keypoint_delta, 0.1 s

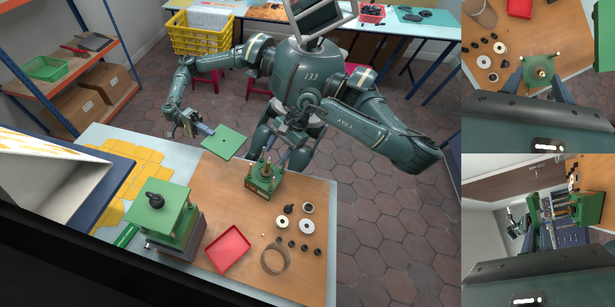R -75 568 496, 81 1 -58, -1 100 0, 9. L 144 572 407, -33 92 -24, -57 1 82, 58. Base. Camera 816, -1 81 59, 100 1 0

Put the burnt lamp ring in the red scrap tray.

R500500500500508500500490500 L488504507500500506495500502 B500500500
